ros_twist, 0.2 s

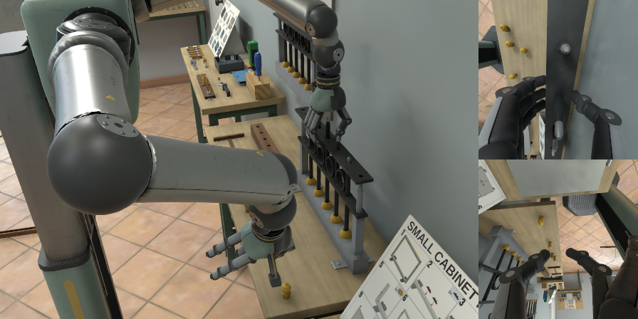R 320 -299 998, 1 51 -86, -100 1 -1, 24, tips 0 -22 145, 23 102 129, 0 20 147, -23 103 129. L 590 48 1059, 0 1 -100, 100 0 0, 36, tips 0 28 145, 23 -25 147, 0 -25 147, -23 -25 147. Base. Camera 178 -1009 1618, 14 87 -48, 98 -20 -8

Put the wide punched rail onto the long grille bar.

right_twist: {linear: {x: 0.000, y: 0.000, z: 0.000}, angular: {x: 0.00, y: 0.00, z: 0.00}}
right_gripper: {position: 0.024}
right_thumb: {thumb_x: 0.000, thumb_y: 0.000, thumb_z: 0.000}
right_index: {index_x: 0.000, index_y: 0.000, index_z: 0.000}
right_middle: {middle_x: 0.000, middle_y: 0.000, middle_z: 0.000}
right_ring: {ring_x: 0.000, ring_y: 0.000, ring_z: 0.000}
left_twist: {linear: {x: -0.001, y: 0.000, z: -0.034}, angular: {x: 0.00, y: 0.00, z: 0.00}}
left_gripper: {position: 0.021}
left_thumb: {thumb_x: 0.000, thumb_y: 0.000, thumb_z: 0.000}
left_index: {index_x: 0.000, index_y: 0.000, index_z: 0.000}
left_middle: {middle_x: 0.000, middle_y: 0.000, middle_z: 0.000}
left_ring: {ring_x: 0.000, ring_y: 0.000, ring_z: 0.000}
cmd_vel: {linear: {x: 0.000, y: 0.000}, angular: {z: 0.00}}
